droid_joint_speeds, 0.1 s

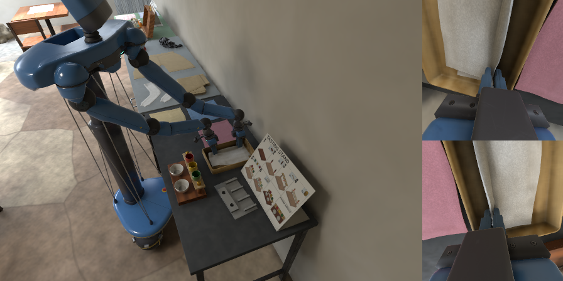R joints -45 40 41 -10 -72 4, 535 192 852, 24 0 -97, 67 -72 17, 8. L joints 12 40 43 9 -78 -151, 663 310 852, 12 -12 -99, -67 72 -17, 11. Torso joints 742. Base. Camera 996 -855 2015, -31 67 -68, 92 39 -3

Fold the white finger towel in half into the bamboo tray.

[0.00, 0.00, 0.00, 0.00, 0.00, 0.00, 0.86, 0.00, 0.00, 0.00, 0.00, 0.00, 0.00, 0.89, 0.000, 0.000, 0.000, 0.00]
